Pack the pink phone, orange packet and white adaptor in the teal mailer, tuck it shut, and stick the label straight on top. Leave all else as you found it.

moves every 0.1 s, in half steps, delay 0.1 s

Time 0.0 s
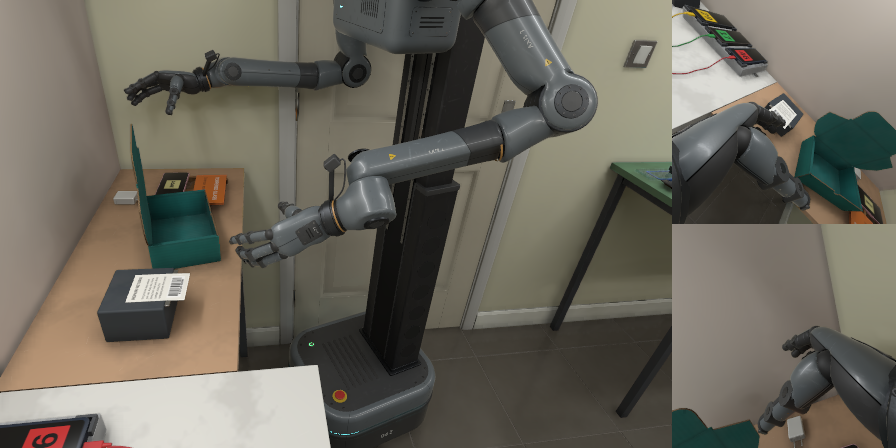C533 R386592525460548422408478534096t517487622i529606624m506607625r482607621e515574572 L471614422436536568560470574096t517513622i529394624m506393625r482393621e596552429

hold
R501498493504498501500 L493496501494502500500
R504496484510496504500 L483488503484504499500
R507494473517492505500 L472482503476506496500
R508492466521490507500 L466478503470506496500
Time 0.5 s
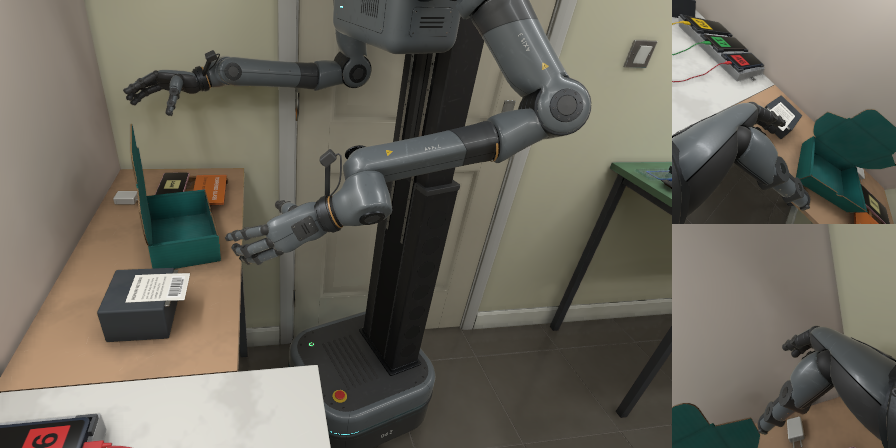C533 R387592523461551424408475531096t517487622i529606624m506607625r482607621e515574572 L469613422437542566562475574096t517513622i529394624m506393625r482393621e596554432

R508490460524488510500e490500504 L460472503465508496500
R508488457526488508500e486500514 L459472505462508496500
R509488459526488508500e482500516 L456472505462508496500
R509490459527488510500e482500516 L455472506462510496500
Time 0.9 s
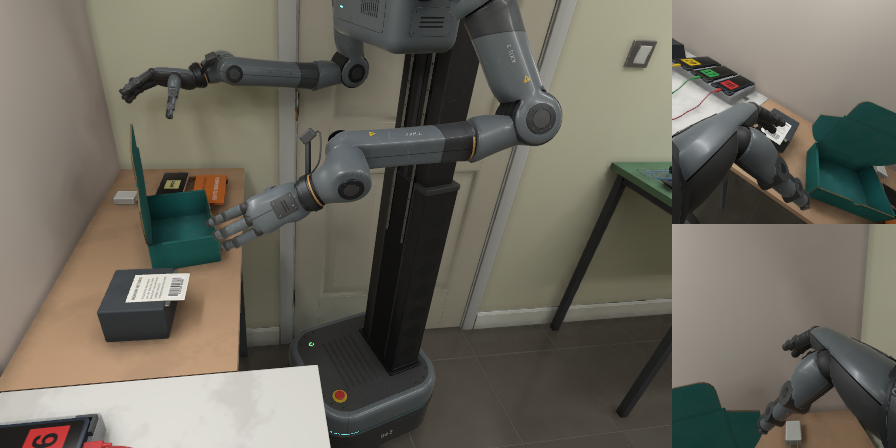C533 R389590514464562431408465517096t517487622i529606623m506607625r482607621e514574572 L461608422442559556565493575096t517513622i529394623m506393625r482393621e590562441

R509492459527488510500e478498517 L458472506462510496500
R508492457527486510500e473498519 L458474506462510496500
R509492459524486510500e473500513 L458474506462510496500
R509492459526488508500e475500506 L458474506462508496500
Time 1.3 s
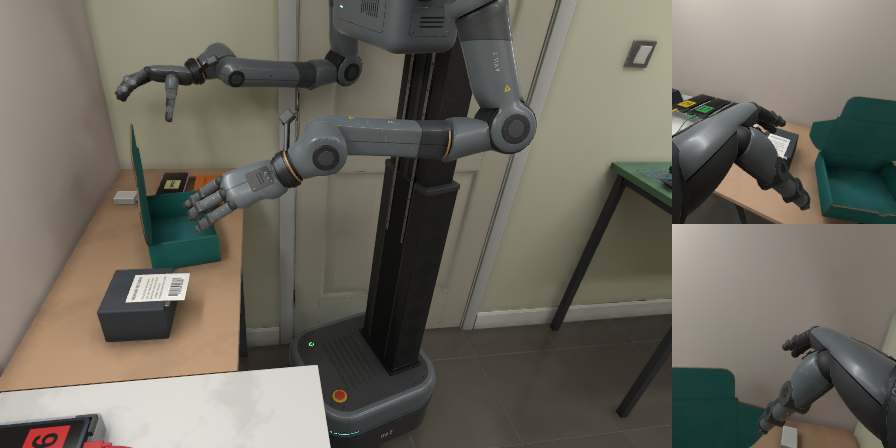C533 R391588506465573441410457501096t517487622i529606623m506607625r482607621e509574575 L452602423448575541571511570096t517513622i529394623m506393625r482393621e582568445

R511492457526488508500 L458474506462508496500
R512494459527488510500 L458474506462510496500
R517498460527488510500 L459474508463510498500
R518498462526488508500 L459474508463508498500
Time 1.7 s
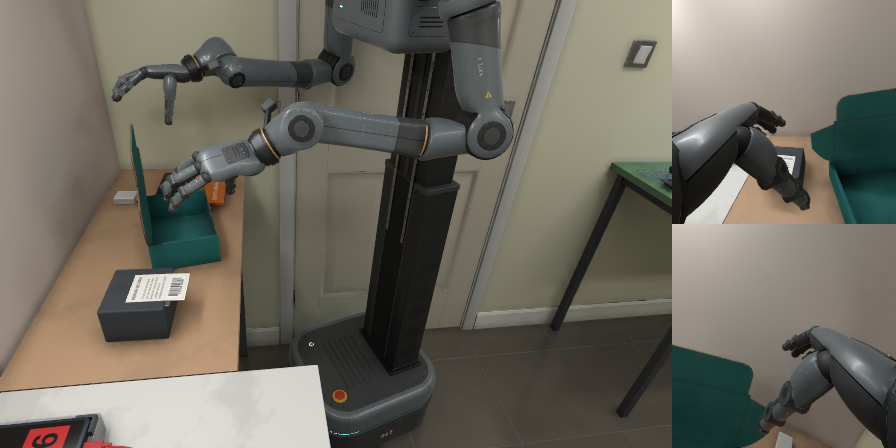C533 R393587498464581453414452484096t517487622i529606623m506607625r482607621e504574575 L443597424452585521576528559096t517513622i529394623m506393625r482393621e573571446

R519498460526486508500 L458474509462508496500
R519500460526486508500 L458474506462510496500
R518502462524488510500 L459476508465510496500
R517502463523490508500 L460478506467508496500
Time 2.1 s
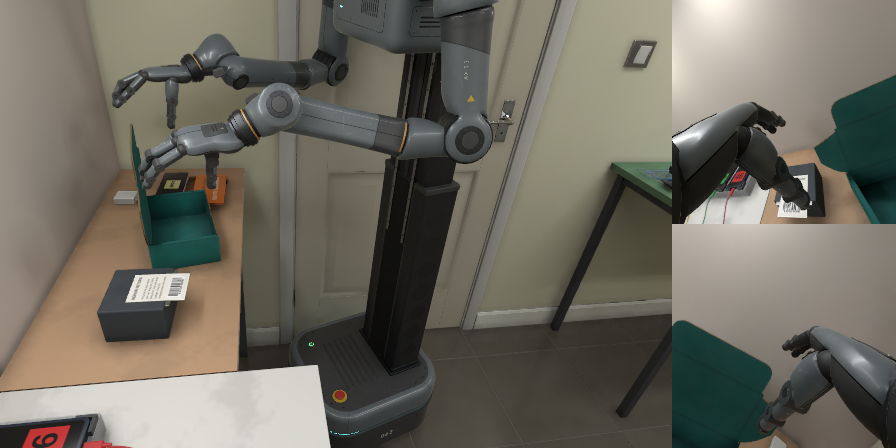C533 R397587489462586466419452467096t517487622i529606623m506607625r482607621e500574574 L434591425455589499580541544096t517513622i529394623m506393625r482393621e564573446

R514500469520490505500 L468482505472506497500
R511500477516492504500 L477486503479506499500
R508500489509496503500 L489492503487504499500
R504500496503498503500 L496496501
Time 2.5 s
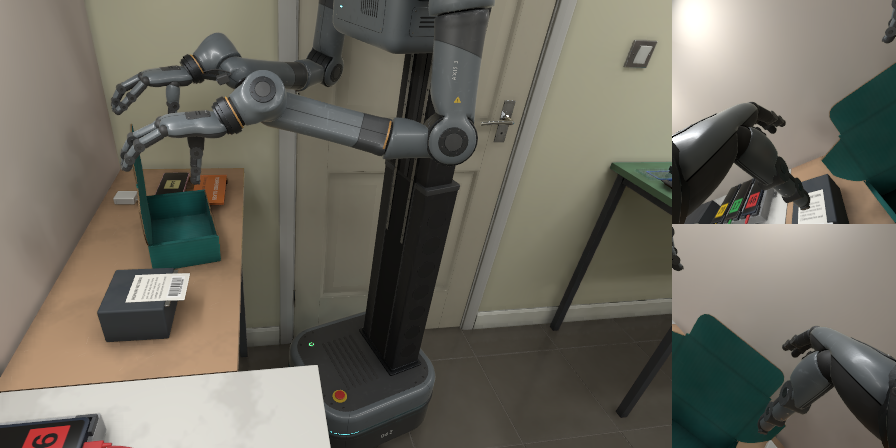C533 R400588484460589476423453456096t517487622i529606623m506607625r482607621e496574573 L428588425456588484582547532096t517513622i529394623m506393625r482393621e557574444

hold
hold
hold
B500500502
B501500507
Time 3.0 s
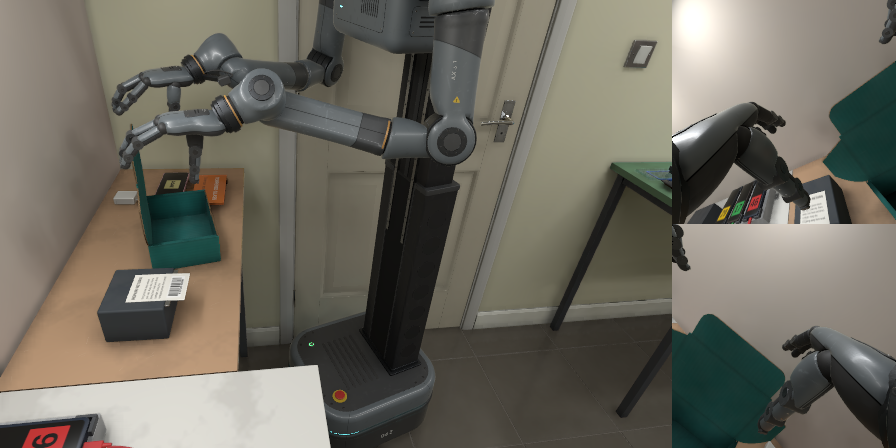C533 R400588484460588476424453455096t517487622i529606623m506607625r482607621e496574572 L427587425456588484583547531096t517513622i529394623m506393625r482393621e556574443

B502500515
B503500524
R500500497 B505500532
R501500496 L501500496 B506500538
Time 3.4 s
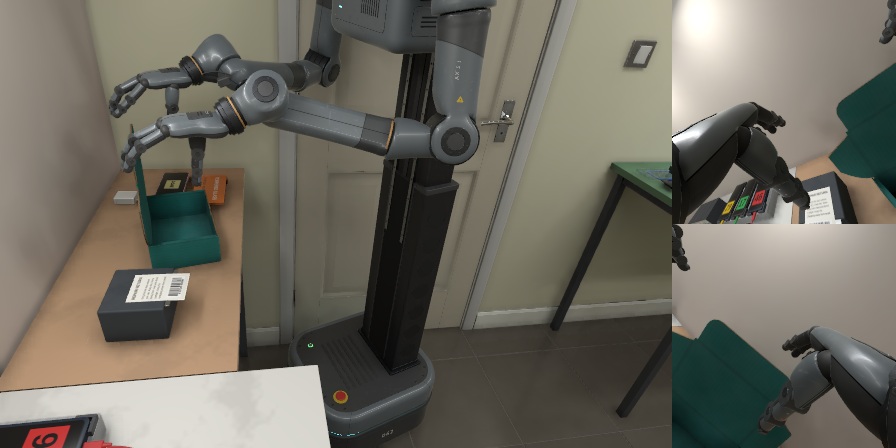C533 R401588478461588474426453452096t517487622i529606623m506607625r482607621e493574570 L430587421457588482581547534096t517513622i529394623m506393625r482393621e559574444

B506500544
L501502499 B507500550
B508500557
B509501562
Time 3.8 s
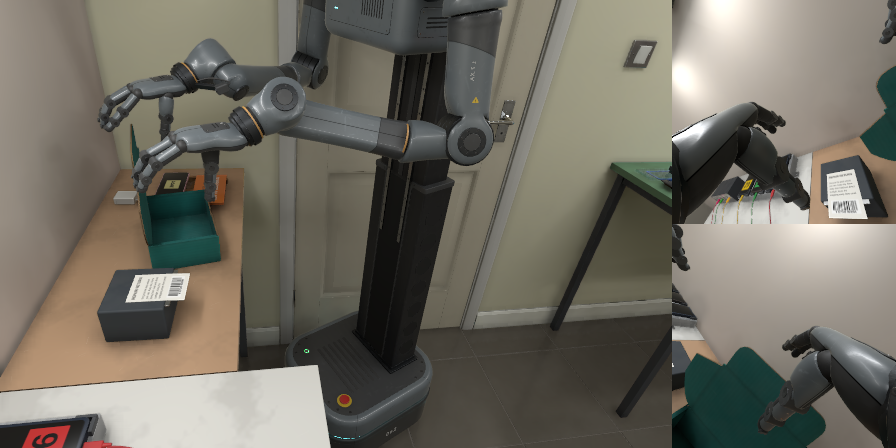C533 R405588459464588469433453443096t517487622i529606623m506607625r482607621e484574562 L441588406459588477576547545096t517513622i529394623m506393625r482393621e565574445

R501500499 L501500499 B510501568
B511501571
B511501575
B511501579
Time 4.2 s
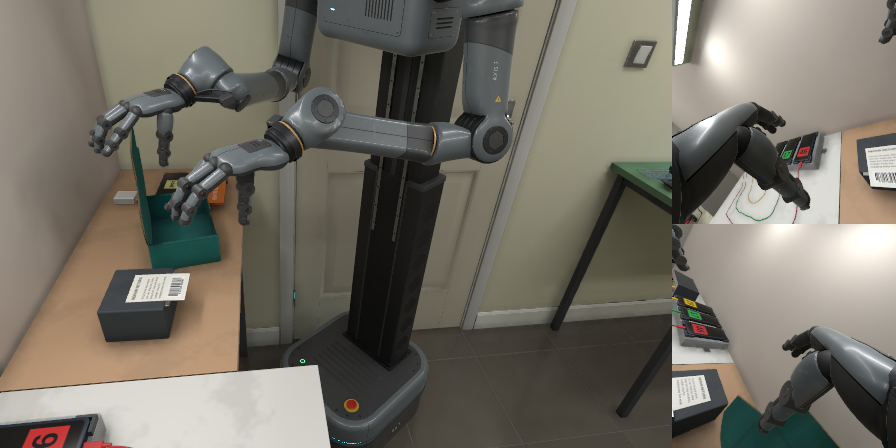C533 R415588431471588463445453431096t517487622i529606623m506607625r482607621e473574548 L461588386465588469566547559096t517513622i529394623m506393625r482393621e575574449

B511501582
R503498500 L503498500 B512501584
L503498500500498500500 B513501585
B513501586
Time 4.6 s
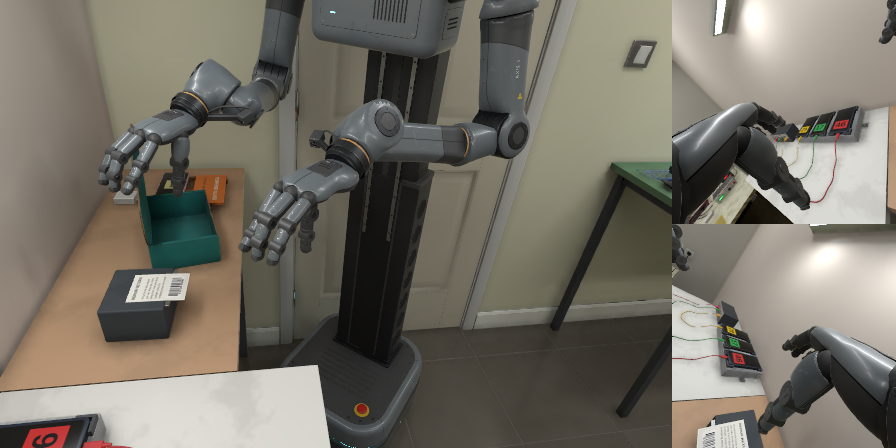C533 R435588401481588457463453420096t517487622i529606623m506607625r482607621e463574528 L490588368473588462550547573096t517513622i529394623m506393625r482393621e586574456

B512501586
B512501586
B512501584
B512501582
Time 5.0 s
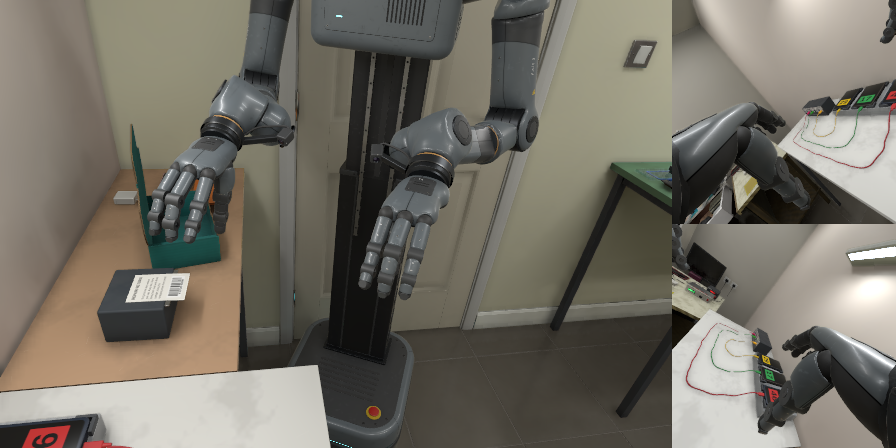C533 R463588374492588454484453413096t517487622i529606623m506607625r482607621e458574504 L525588356484588456530547583096t517513622i529394623m506393625r482393621e595574466

B511501579
B511501575
B510501571
R499500501 L499500501 B510501566
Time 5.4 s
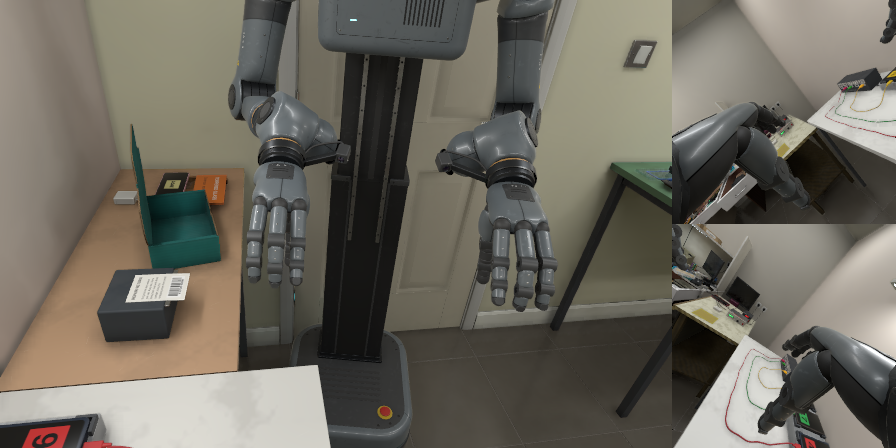C533 R495588357503588453505453412096t517487622i529606623m506607625r482607621e459574482 L559588354495588454509547588096t517513622i529394623m506393625r482393621e601574478

B509501561
B508501555
B507501550
B506501544
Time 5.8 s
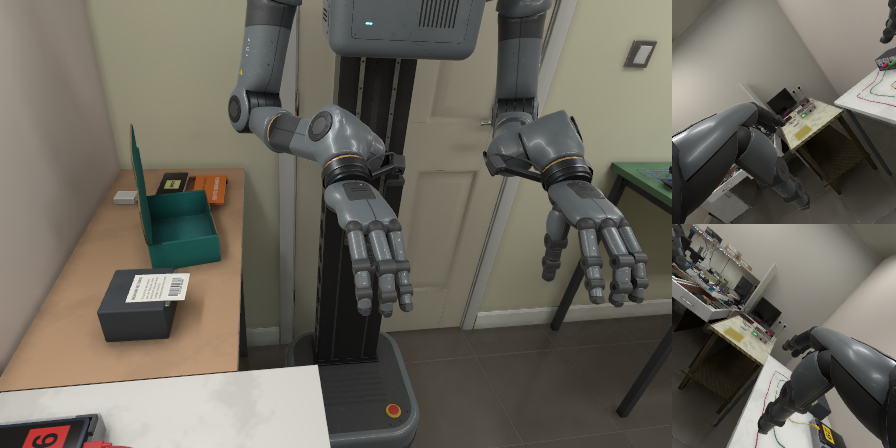C533 R521588349512588454522453414096t517487622i529606623m506607625r482607621e463574465 L585588358503588453493547588096t517513622i529394623m506393625r482393621e604574487

R497498500 L497498500 B505501537
B504501530
B504501522
R499500501 L499500499 B503501515
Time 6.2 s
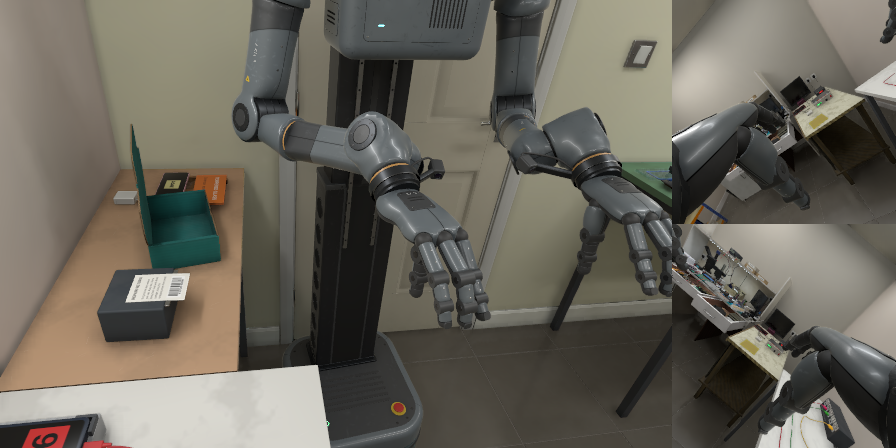C533 R539588346517588456531453417096t517487622i529606623m506607625r482607621e467574455 L601588363509588454482547587096t517513622i529394623m506393625r482393621e604574493

R497500500 L497500497500502500500 B501501507
B504501502
B515501500
B530501499
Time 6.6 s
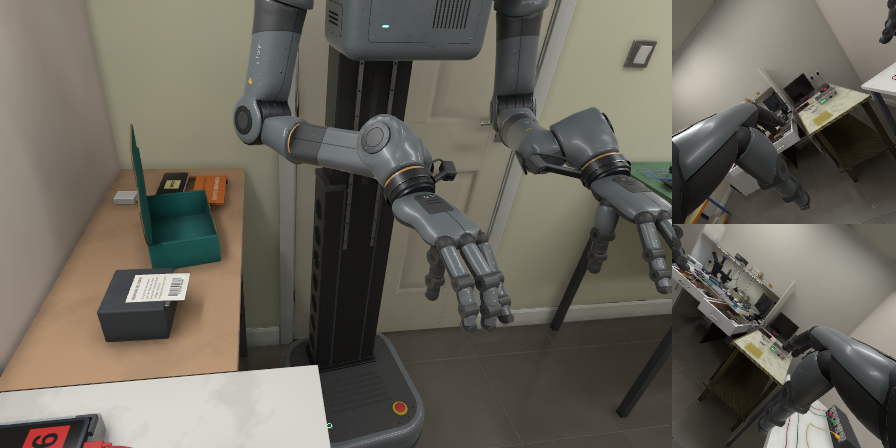C533 R543588345518588457534453418096t517487622i529606623m506607625r482607621e469574452 L604587364510588454481547586096t517513622i529394623m506393625r482393621e605574494

B543500496
B553500493
B558500494
B560500496
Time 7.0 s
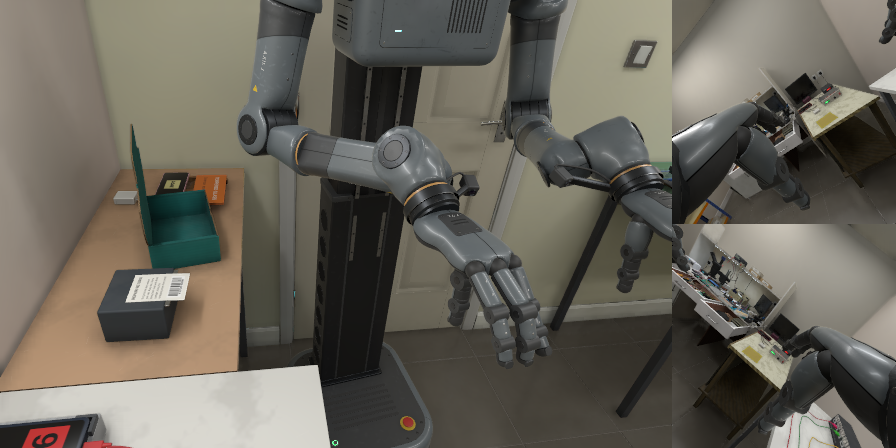C533 R549587330518588456534453419096t517487622i529606623m506607625r482607621e474574436 L610587349510588454480547586096t517513622i529394623m506393625r482393621e610574479

L499498504 B556499496
R497496509500500500500 L497496509499500499500 B547499496
B534499497
B521499499
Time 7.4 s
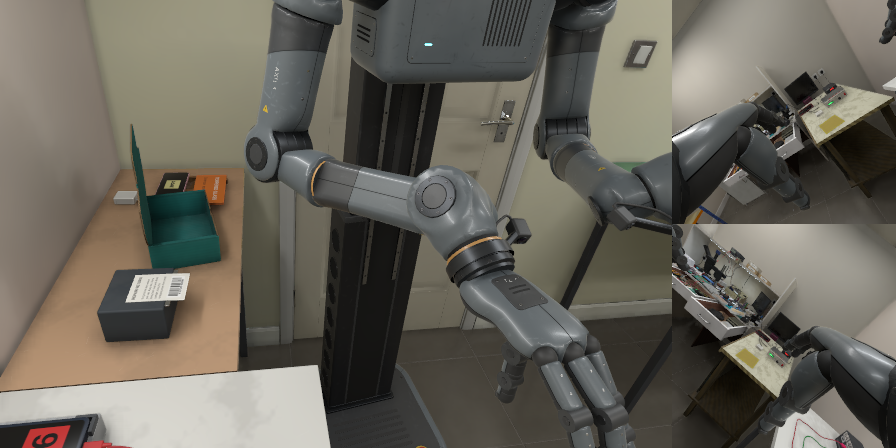C533 R555588306518589457534453418096t517487622i529606623m506607625r482607621e481574414 L617588324510588454481547586096t517513622i529394623m506393625r482393621e617574456

B508499498
B500499496
B498499491
B499499484
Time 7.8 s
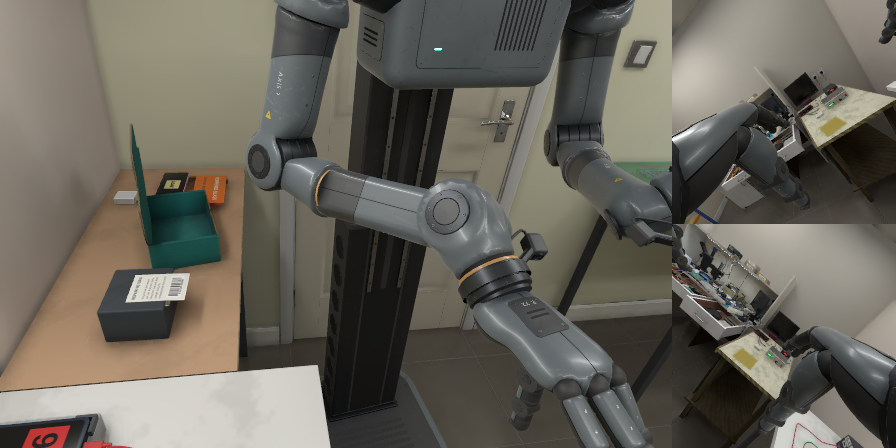C533 R555588301518589457533454418096t517487622i529606623m506607625r482607621e482574409 L617588319510588454482547586096t517513622i529394623m506393625r482393621e619574450

B499499477
R500504492 B500499470
B500499463
L497498500 B499499457
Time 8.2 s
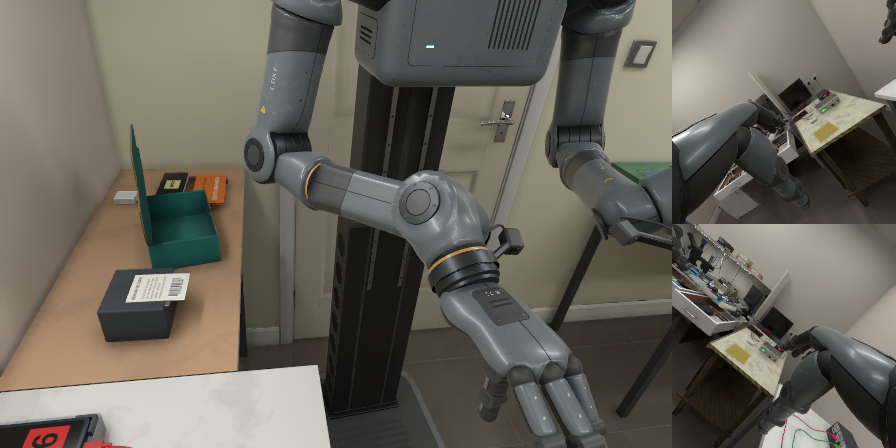C533 R546588302515588456528453416096t517487622i529606623m506607625r482607621e480574414 L609588316507588453487547587096t517513622i529394623m506393625r482393621e619574446

B498499452
R497498506 L497498503 B499499447
B499499441
B499500436
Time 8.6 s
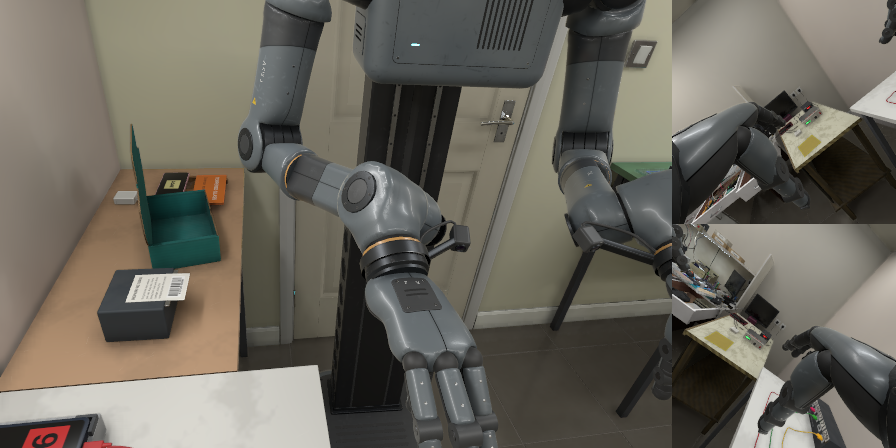C533 R525588304509588454516453413096t517487622i529606623m506607625r482607621e476574424 L589587309500588453499547588096t517513622i529394623m506393625r482393621e618574436

B498500432
R497500500 B498500428
L497498503 B498500425
B498500421
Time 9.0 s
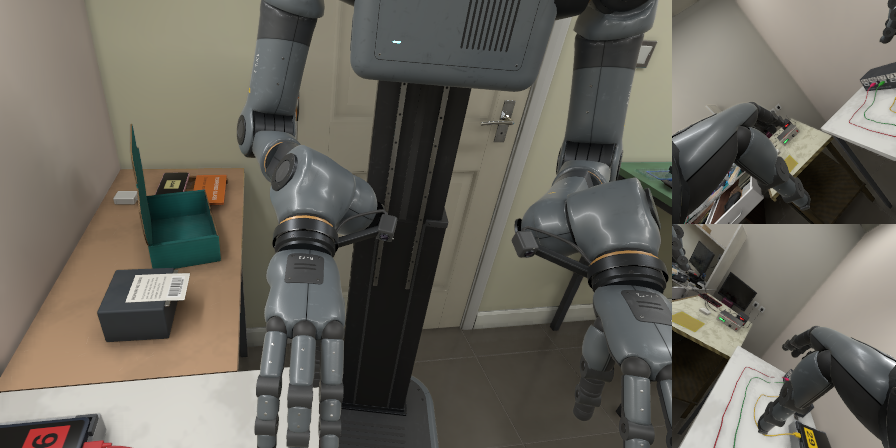C533 R497588310499588453498453412096t517487622i529606623m506607625r482607621e472574439 L561588302491588454517547587096t517513622i529394623m506393625r482393621e614574422

B498500418
B498500416
B498500414
B498500413
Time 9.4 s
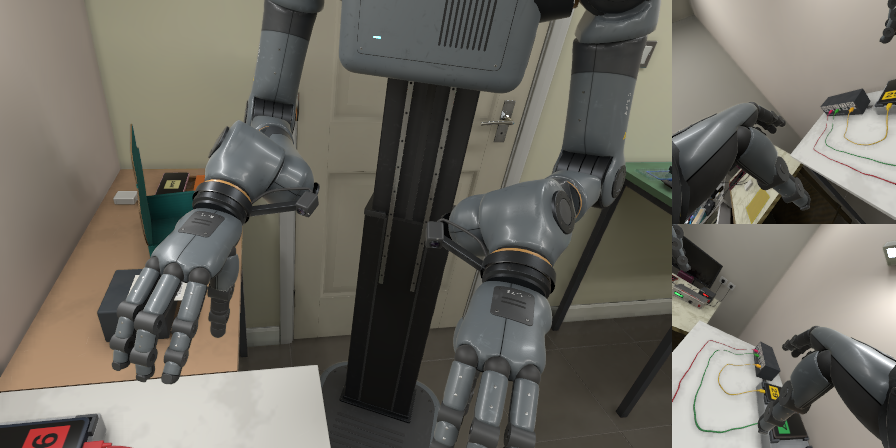C533 R466588327488588455477453415096t517487622i529606623m506607625r482607621e472574457 L526588304480588457537547580096t517513622i529394623m506393625r482393621e606574407

B498500412
B498500412
B498500412
R500500500500502500500 B498500413
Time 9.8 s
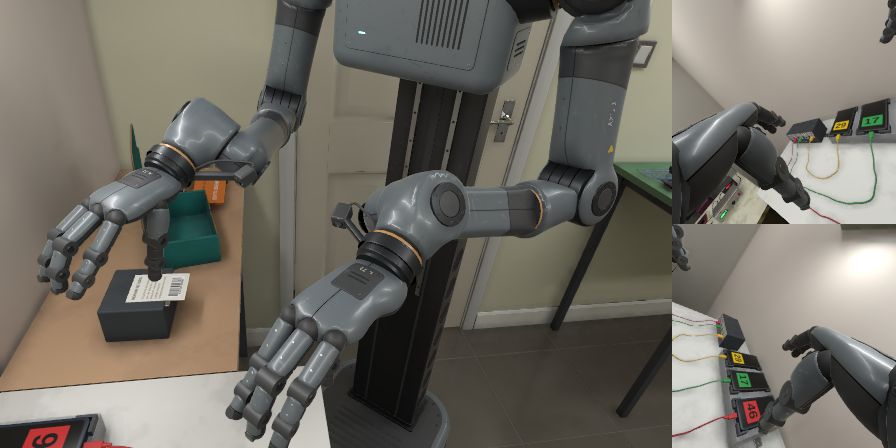C533 R438588352477588459456453423096t517487622i529606623m506607625r482607621e477574476 L490588314470588464556547568096t517513622i529394623m506393625r482393621e593574394

B498500415
B498500417
B498499418
B498499421
